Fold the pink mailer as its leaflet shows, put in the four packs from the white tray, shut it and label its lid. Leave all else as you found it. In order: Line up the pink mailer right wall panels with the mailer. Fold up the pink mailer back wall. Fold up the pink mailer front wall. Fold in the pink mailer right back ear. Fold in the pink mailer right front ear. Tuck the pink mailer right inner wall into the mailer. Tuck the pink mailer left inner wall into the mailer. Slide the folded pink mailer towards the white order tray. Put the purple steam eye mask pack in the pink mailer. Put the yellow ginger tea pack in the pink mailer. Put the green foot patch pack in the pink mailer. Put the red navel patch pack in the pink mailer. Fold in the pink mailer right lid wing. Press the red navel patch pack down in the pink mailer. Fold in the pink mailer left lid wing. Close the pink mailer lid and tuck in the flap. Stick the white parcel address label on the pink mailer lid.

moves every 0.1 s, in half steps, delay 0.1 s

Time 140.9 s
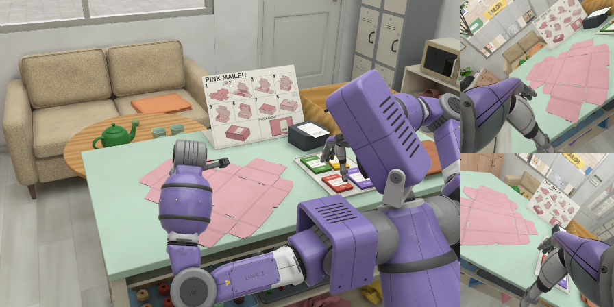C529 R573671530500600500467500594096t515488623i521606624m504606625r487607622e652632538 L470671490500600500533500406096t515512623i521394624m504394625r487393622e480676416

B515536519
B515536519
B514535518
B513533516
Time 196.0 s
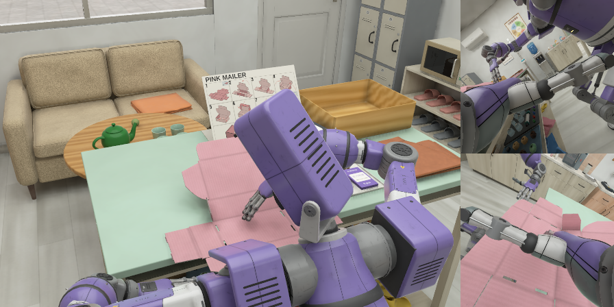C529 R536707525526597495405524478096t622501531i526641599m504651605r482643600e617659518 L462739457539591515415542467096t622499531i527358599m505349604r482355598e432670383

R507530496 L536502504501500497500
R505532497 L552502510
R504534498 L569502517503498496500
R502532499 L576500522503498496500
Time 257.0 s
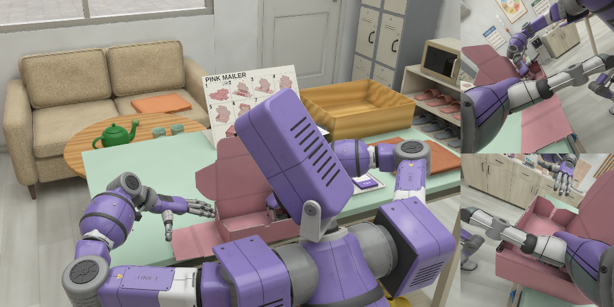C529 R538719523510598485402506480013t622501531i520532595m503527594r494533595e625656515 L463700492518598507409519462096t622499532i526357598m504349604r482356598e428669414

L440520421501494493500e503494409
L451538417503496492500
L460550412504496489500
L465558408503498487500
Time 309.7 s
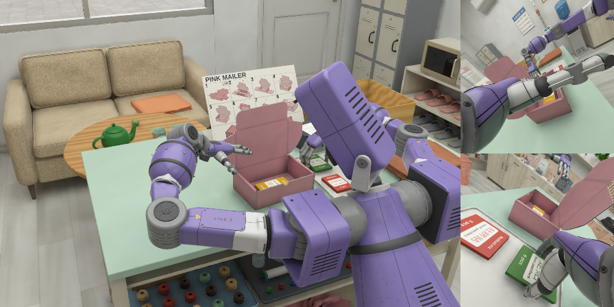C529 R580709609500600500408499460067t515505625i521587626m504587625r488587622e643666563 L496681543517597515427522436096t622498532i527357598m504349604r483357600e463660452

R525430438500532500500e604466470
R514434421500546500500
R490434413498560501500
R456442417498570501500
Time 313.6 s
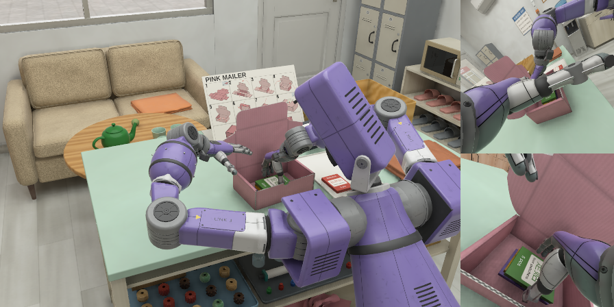C529 R535703570500600500453500588082t515498625i521595625m504595625r487596622e621642560 L496681543517597515427522436096t622498532i527358599m504349604r483357600e463660452

R525416505500486500500e546460488
R556442519500468500500
R586468533499448498500
R607484544497436499500
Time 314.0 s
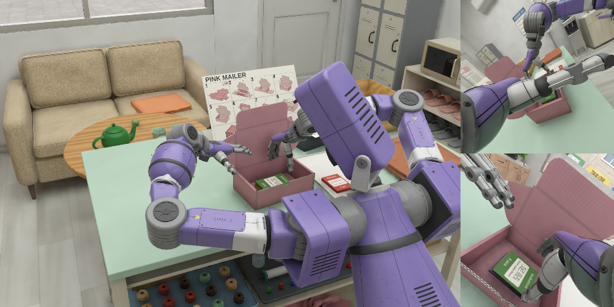C529 R544688572500600501439499579082t515498625i521595625m504595625r487596622e631636558 L496681543517597515427523436096t622498532i527358599m504349604r483357600e463660452

R613490546498432501500
R614496544500430500500e621554477
R613500537500428500500e597550474
R602510520500426500500e571544476
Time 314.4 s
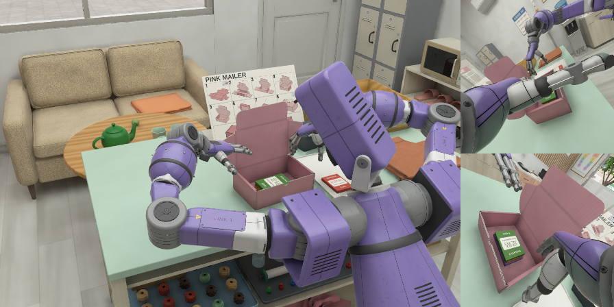C529 R567686581500600500409500541082t515498625i521595625m504595625r487596622e659646556 L497681543517597515427523436096t622498532i527358599m504349604r483357600e463660452

R592520501500422500500
R583532483499420498500
R575536471499422498500
R562536471499434498500
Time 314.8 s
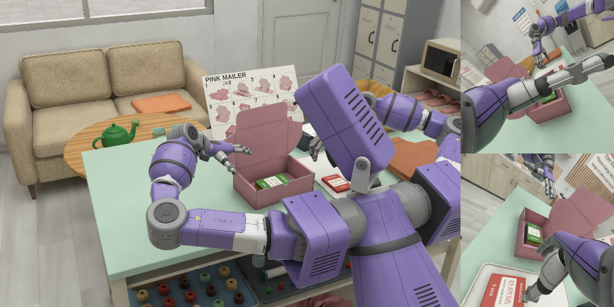C529 R586691580499600501401499486082t515498625i521595625m504595625r487596622e672655551 L497681543517597515427523436096t622498532i527358599m504349604r483357600e463661452

R541526479499452498500e507512496
R521514489499474498500
hold
R502504499497498499500
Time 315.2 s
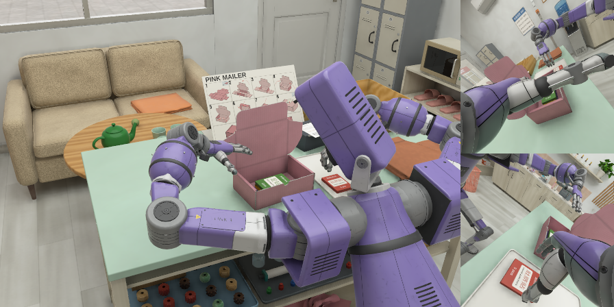C529 R593695577499600501409499458082t515498625i521595625m504595625r487596622e675659550 L496681543517597515427522436096t622498532i527358599m504349604r483357600e463660452

hold
hold
R499520498t500501500i500499500m500498500r500498500
R500542500501502497500t500502500m500499500r500497500
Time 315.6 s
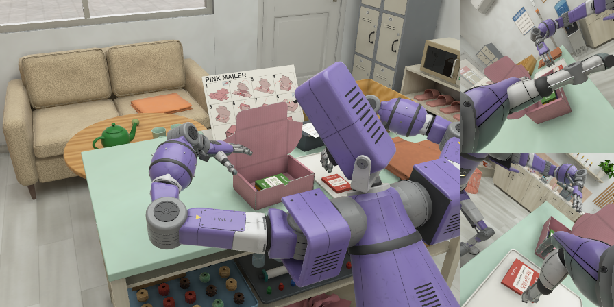C529 R593696577499600500409499458082t515498625i521595625m504595625r487596622e674659550 L496681543517597515427522436096t622498532i527358599m504349604r483357600e463660452

R500558500t500507501i500496501m500498500
R500562500500502500500t500501500i500501500m501500500r500499500
R500556500t500504500i500498500m500498500
R500544500t500499499i500501499m500499500
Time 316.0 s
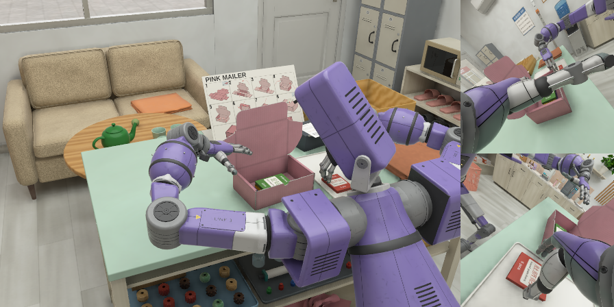C529 R593708576500600500409500459077t515502625i521594626m504594625r487593622e675663550 L496681543517597515427522436096t622498532i527358599m504349604r483357600e463660452

R500528500t500502500i500499500m500498500e500502500
R500518500t500498500m500499500
R500506500
hold
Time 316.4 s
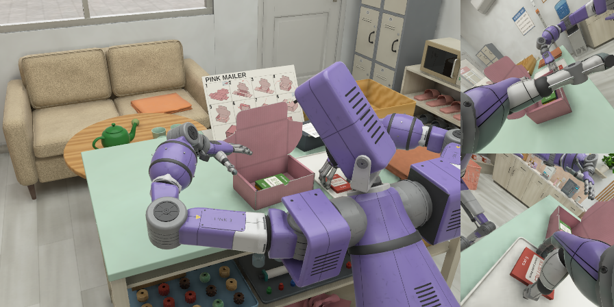C529 R593713576500600500409500459075t515502625i521593626m504592625r487593622e675665550 L496681543517597515427522436096t622498532i527358599m504349604r483357600e463660452

Rm500501501
hold
Rt500501500i500499500m500497501r500497500
Rt500507500i500493500m500491500r500492500
Rt500511500i500490500m500490500r500490500
Rt500502500i500501500m500499500r500497500
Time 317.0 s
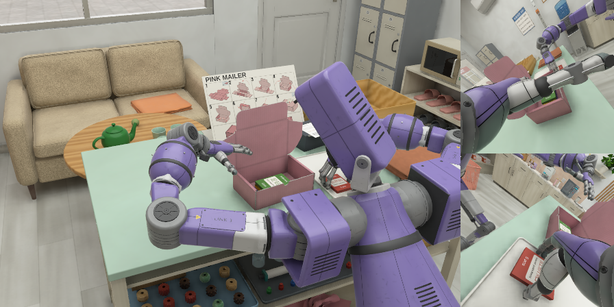C529 R593713576499600500409499459073t515503625i521591626m504591625r488590622e676665550 L496681543517597515427522436096t622498532i527358599m504349604r483357600e463660452

Rt500508500i500499500m500499500r500497500
Rt500514500i500495500m500498500
Rt501515500r500498500
R500506500t500515500i500493500m500495500r500498500
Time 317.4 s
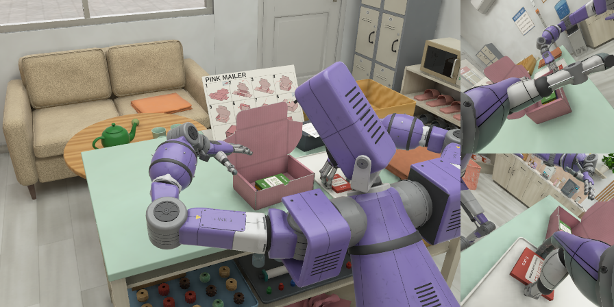C529 R593713576500600500409500459065t515507625i521587626m504587625r487586622e676665550 L497681543517597515427522436096t622498532i527358599m504349604r483357600e463660452

Rt500515499r500497500
Rt500514499
Ri500493500
hold
R500500500
R500472500
R498440501500502500500
R491422504500512500500
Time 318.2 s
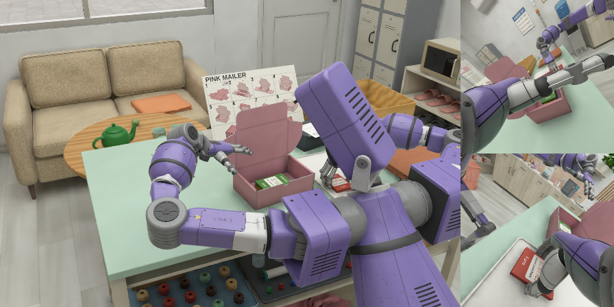C529 R593711576500600500409500459063t516508625i521586626m504586625r487585622e675664550 L496681543517597515427522436096t622498532i527358599m504349604r483357600e463660452

R479420511500524500500
R457432522500546500500e484464508
R436440528500566500500e476460510
R423452525500574500500e465458515
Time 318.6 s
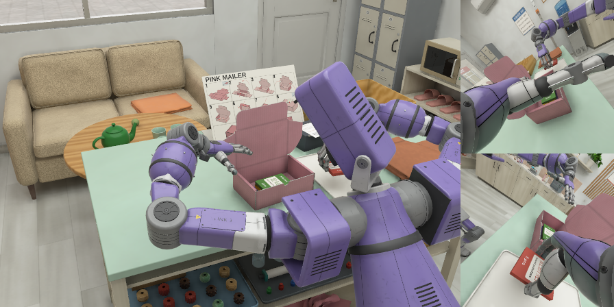C529 R589695579500600500403500477063t516508625i521586626m504586625r487585622e674658551 L497681543517597515427522436096t622498532i527358599m504349604r483357600e463660452

R417460517500576500500e461456515
R405472498501578502500e446450518
R396486481501576502500e429444520
R391498465501572502500e408444522
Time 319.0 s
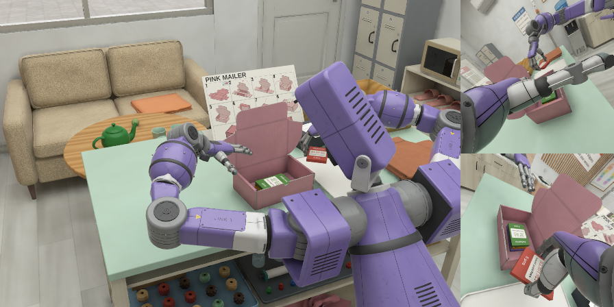C529 R571687582500600499405501531063t516508625i521586626m504586625r487585622e665649554 L497681543517597515427522436096t622498532i527358599m504349604r483357600e463660452

R385506455502572499500e382440519
R386512452502570499500
R393516456503564501500e355476510
R415536469501548502500e379506509
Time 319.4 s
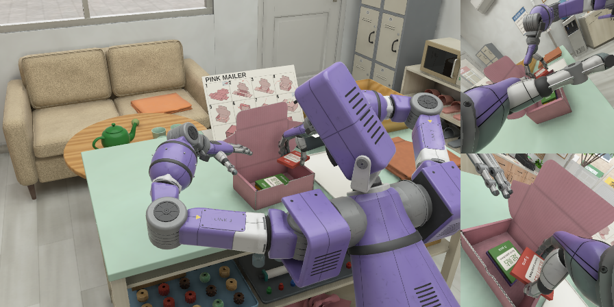C529 R549687574500600499432501573063t516508625i521586626m504586625r487585622e641637558 L496681543517597515427522436096t622498532i527358599m504349604r483357600e463660452

R443562484501530502500
R471570496500514500500t499514499m501495499r501497500
R488562499
R496544500
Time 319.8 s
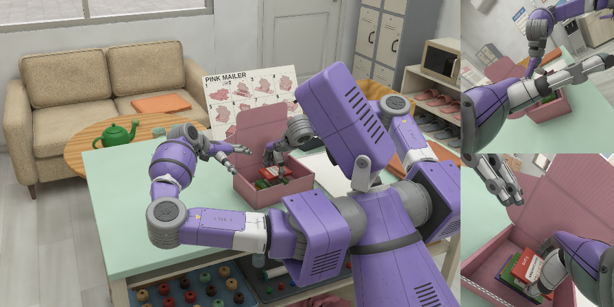C529 R535698570500600499453500588063t516508625i521586626m504586625r487585622e622641559 L496681543517597515427522436096t622498532i527358599m504349604r483357600e463660452

R500526500
R500512500
R500504500
hold
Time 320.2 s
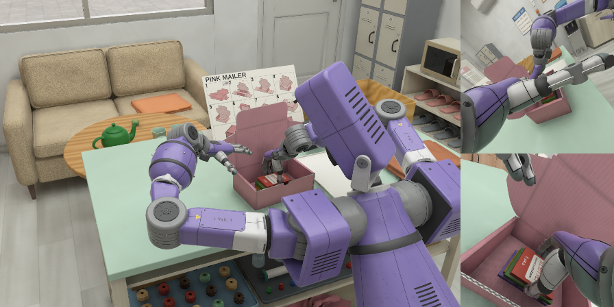C529 R535704570500600500453500588063t515508625i521586626m504586625r488585622e621644560 L497681543517597515427522436096t622498532i527358599m504349604r483357600e463660452

hold
Rt499507500i500497500m500498500r500499500
Rt501500500i500499500m500499500r500499500
Rt500499500i500501500m500501500r500501500
Rt500499500i500502500m500502500r500502500
Rt500499500i500503500m500503500r500503500
Rt500498500i500503500m500503500r500503500
Rt500493500i500507500m500507500r500508500
hold
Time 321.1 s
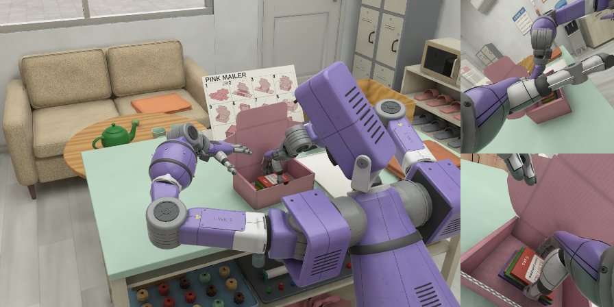C529 R535704570500600500453500588070t516504625i521590626m504589625r488589622e621644560 L496681543517597515427522436096t622498532i527358599m504349604r483357600e463660452

Rm500505500
Rr500502500
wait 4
R500492500
R502480499
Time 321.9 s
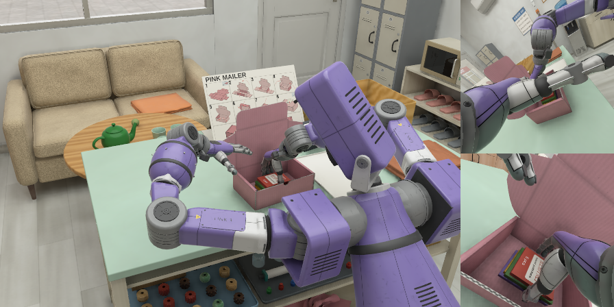C529 R535704570500600500453500588082t515498625i521595626m504595625r488596622e621644560 L497681543517597515427522436096t622498532i527358599m504349604r483357600e463660452

R503458496e503474492
R502436495e507460487
R502432495
R503446496
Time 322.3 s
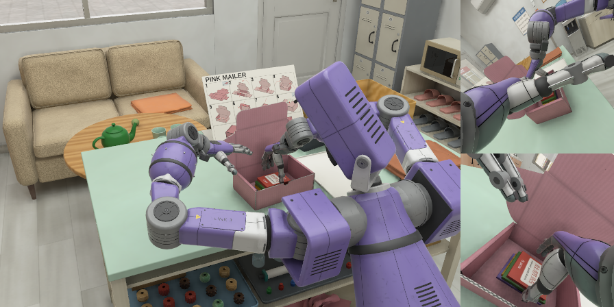C529 R535696569500600500453500588082t515498625i521595626m504595625r488596622e622640559 L497681543517597515427522436096t622498532i527358599m504349604r483357600e463660452

R502470499
hold
hold
hold
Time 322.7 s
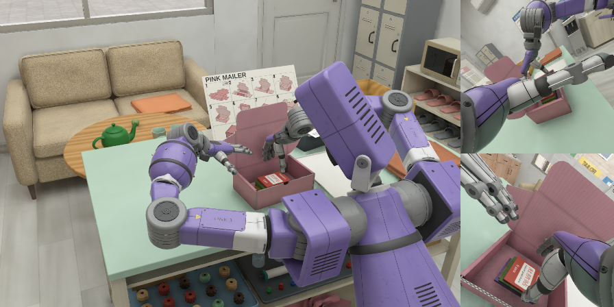C529 R536688569500600500453500588082t515498625i521595626m504595625r488596622e623636558 L497681543517597515427522436096t622498532i527358599m504349604r483357600e463660452

R505478502504498503500t500505500i500496500m500494500r500495500
R511452504507494505500t500511500i500491500m500489500r500489500
R519414506513488509500t499511500i500490500m500488500r500489500e538488496
R527388509516484510500t499511500i500490500m500488500r500489500e547496499
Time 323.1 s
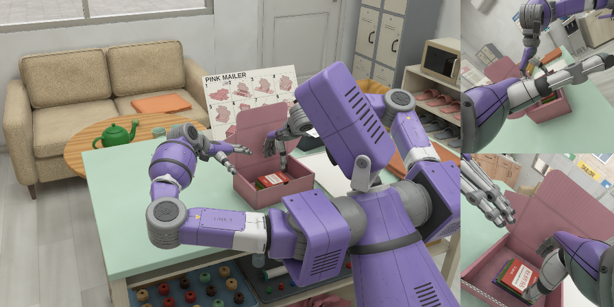C529 R537684569498600502451497587072t516503625i521591626m504590625r488590622e625635557 L496681543517597515427522436096t622498532i527358599m504349604r483357600e463660452

R530372512519482511500t500510500i500490500m500495500r500495500e551498499
R529372512518484513500t500503500i500496500m500495500r500495500e538500499
R520386521511488512500t500502500i500496500r500496500e525496496 L502504495498498501500
R508396538504494512500m500499500 L505512484496496504500
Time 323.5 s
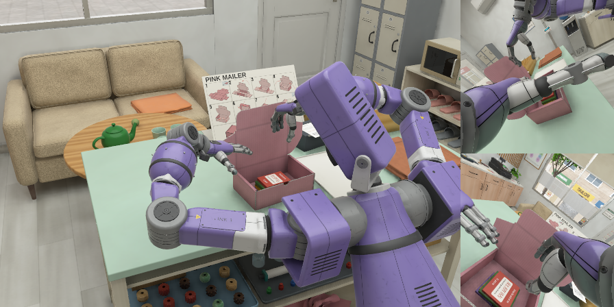C529 R542659571489598514442482579049t515515625i521579626m504580625r488580622e635634557 L497681543517597515427522436096t622498532i527358599m504349604r483357600e463660452

R486422561488506511500t500506499i500495499m500499500 L513532460488490513500
R468444579474516511500t500500499i500499500 L525548443482484518500
R461468582471520508500t500505500i500497500m500498500 L546552461482484518500
R464486572474518506500t500499500i500502500m500499500 L565544496487490513500
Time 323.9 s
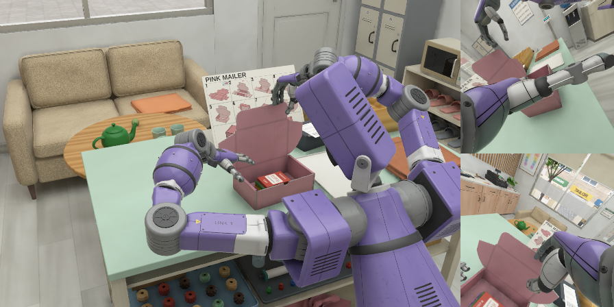C529 R540641583481598507445484582044t515518624i521575625m504577625r488577622e630632556 L499687535508599508430512429096t622498532i527358599m504349604r483357600e463661446

R480518544485510505500 L581538527491496509500
R491546518495504503500i500502500e503518510 L583538541494500505500e505488576
R499558503 L567548545
R502554499 L546556542498500501500
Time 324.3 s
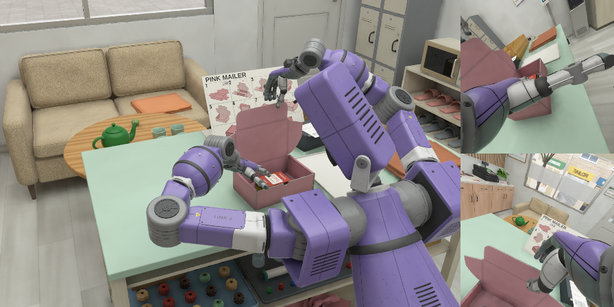C529 R535643592478597496452493588045t515517624i521577625m504576625r488577622e622633556 L514696538500600501433501426096t622498532i527358599m504349604r483357600e463660456

R499544498 L525556528
R500530500 L509546513
R499516498 L502540504
L500534500
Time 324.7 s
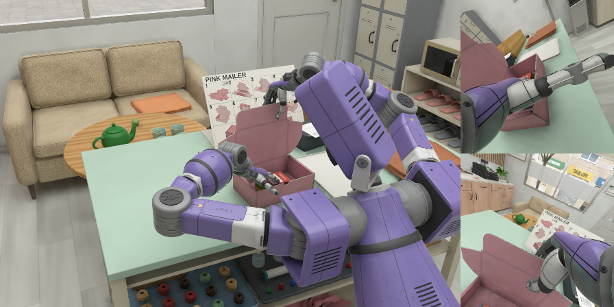C529 R535652592478597496453493588045t515517624i521577626m504576625r488577622e625638559 L521707544500600499433499426096t622498532i527358599m504349604r483357600e464662465

L497534499m500504506
L499530498m500504506r499500499
L500526500m499507509r498500499
Lm499510513r497502502
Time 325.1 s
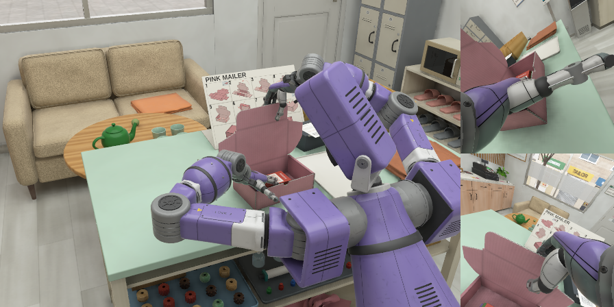C529 R535653592478597496453493588045t515517624i521577626m504576625r488577622e625638559 L521711544502600504433505425096t622498532i527358599m504342596r483353595e464664463

Lm499510513r498508508
Lr498511511
Lr498510511
Lm500509511r499508508
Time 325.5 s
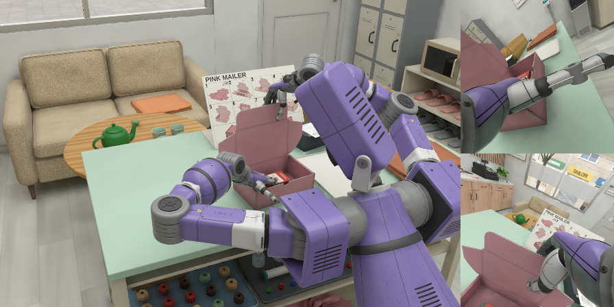C529 R535653592478597496453493588045t515517624i521577626m504576625r488577622e626638559 L521711545503600506433506426096t622498532i527358599m504343597r482355597e464665462

R500502504 Lm501509511r499507508
R498502505 L498520496486500507500m502508509r500508509
Lm502506508r501507508
Lm503504505r502510510
Lm503500500r502508508
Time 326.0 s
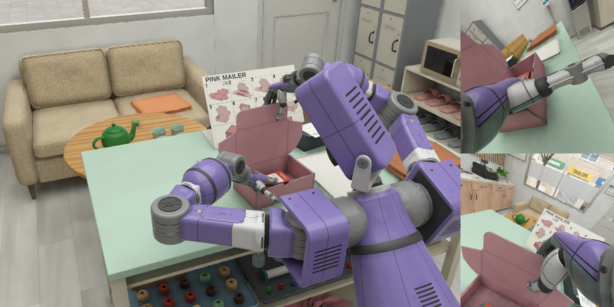C529 R535653592478597496453493588045t515517624i521577626m504576625r488577622e625638559 L521711545503600507433507426096t622498532i527358599m504344599r483356598e464665462

Lm503498498r501507507
Rt500505500i500495500m500495500r500495500 L498520496m502497496
L499518498m501498497r500508508
Ri500494500m500495500r500495500 Lm500502503r499510510
Rt500504500i500494500m500495500r500494500 Lm498505507r499511511
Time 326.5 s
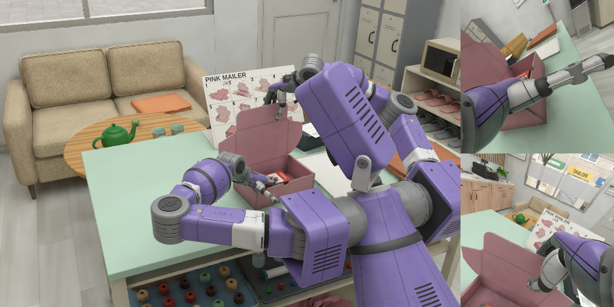C529 R535653592478597496453493588038t515520624i521573626m504573625r488574622e625638559 L521711545502600505433506426096t622498532i527358599m506340593r483353595e464665462

Ri500494500m500495500r500494500 Lm497507510r498511511
Rt500503500i500494500m500495500r500494500 Lm496509512r498511511
Rt500503500i500494500m500495500r500494500 Lm496510513
Rt500504500i500494500m500495500r500494500
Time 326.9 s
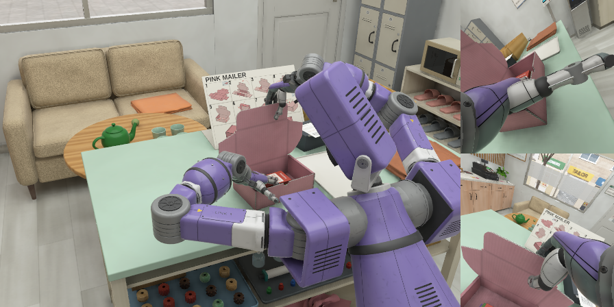C529 R535653592478597496453493588028t515524624i521566626m504567625r488567622e625638559 L521711545502600506433506426096t622498532i527358599m504342596r482355596e464665462

Rt500504500i500494500m500495500r500494500 Lm498509511r500508509
Rt500504500i500494500m500495500r500494500 Lm500507508r502507508
Rt500504500i500494500m500495500r500494500 Lm501505506r503507507
Rt500504500i500493499m500495500r500494500 Lm502503504r505509509
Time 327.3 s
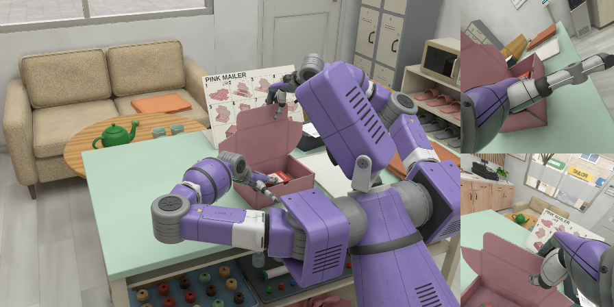C529 R535653592478597496453493588017t515528624i521559626m504561625r488559622e625638559 L521711545503600506433506426096t622498532i527358599m503343598r481356598e464665462

Rt500504500i500493499m500495500r500494500 Lm502500501r505510510
Rt500504500m500495500 Lm501498498r504509509
Rt500505500m500495500 Lr503510510
Rt500505500i500499500 Lm498502503r501511511
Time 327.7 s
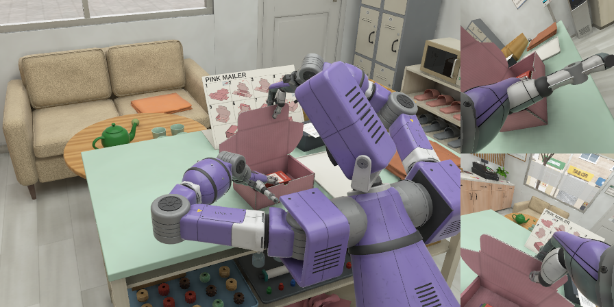C529 R535653592478597496453493588005t515533624i521551625m504554626r488552622e625638559 L521711545503600506433506426096t622498532i527358599m506341595r484354596e464665462

Rt500505500 Lm496503504r499511511
Rt501511496i499493497m500497498r500496500 Lm495504505r498511511
Rt502522491i498486494m500494496 Lm495506507r497511511
Rt504531484i498480490m500491494r501494497 Lm496510512
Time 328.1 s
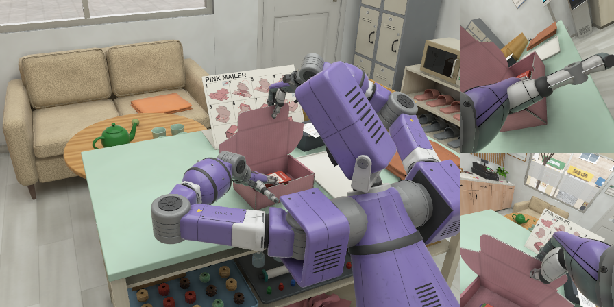C529 R535653592478597496453493588000t515536624i521551625m504551625r488551622e625638559 L521711545502600506433506426096t622498532i527358599m504341595r483354596e464665462

Rr501493496 Lm497511512
Ri499480490m501491495 Lm499511512r500511511
Rm502491496r501494497 Lm501511512r502511511
Rt503530485 Lm503511512r504511511
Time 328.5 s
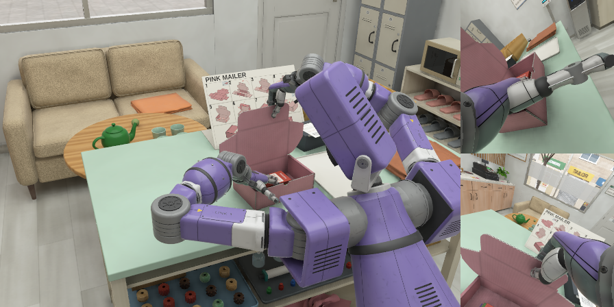C529 R535653592478597496452493588000t515538624i521550625m503550624r487550622e625638559 L521711545502600506433506426096t622498532i527358599m502343597r481355597e464665462

Ri498481490 Lm504511512r505511510
Lm504511512r505511510
hold
Lm501511512r502509509
